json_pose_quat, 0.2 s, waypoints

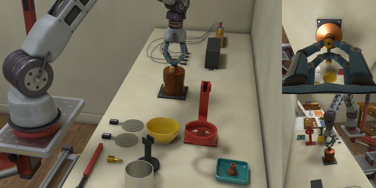R 676 497 985, 0 0 -100, 100 4 0, 19, tips 19 -17 146, 18 17 146, -18 5 142, -18 -5 142. Camera 855 -997 1619, -19 86 -47, 98 21 0
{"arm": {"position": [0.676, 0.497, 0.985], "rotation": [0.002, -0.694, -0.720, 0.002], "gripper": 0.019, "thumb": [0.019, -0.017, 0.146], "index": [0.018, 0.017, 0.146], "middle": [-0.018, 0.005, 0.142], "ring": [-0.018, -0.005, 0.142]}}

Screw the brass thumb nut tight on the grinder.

{"arm": {"position": [0.666, 0.500, 0.985], "rotation": [-0.001, -0.859, -0.512, 0.004], "gripper": 0.004, "thumb": [0.018, 0.007, 0.134], "index": [0.018, -0.017, 0.127], "middle": [-0.018, -0.017, 0.129], "ring": [-0.018, 0.016, 0.129]}}
